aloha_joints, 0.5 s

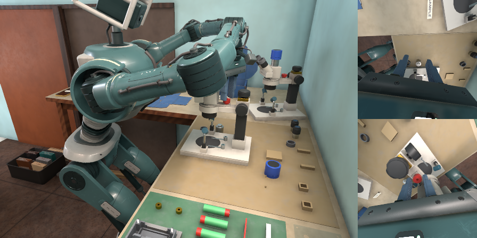R joints 108 26 -84 100 110 -101 -62, 404 -68 205, -1 0 -100, -66 -75 1, 29. L joints 116 42 -96 106 112 -96 -54, 417 165 191, 0 0 -100, 88 -47 0, 46. Torso joints 264. Base. Camera 325 -852 472, -9 91 -41, 100 10 -1
[2.027, 0.740, -1.681, 1.848, 1.951, -1.673, -0.948, 0.42, 1.890, 0.462, -1.458, 1.753, 1.917, -1.766, -1.074, 0.26, 0.264, 0.000, 0.000, 0.000]

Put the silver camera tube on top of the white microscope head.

[2.029, 0.739, -1.680, 1.846, 1.953, -1.675, -0.948, 0.42, 1.848, 0.467, -1.446, 1.772, 1.885, -1.762, -1.496, 0.00, 0.263, 0.000, 0.000, 0.000]
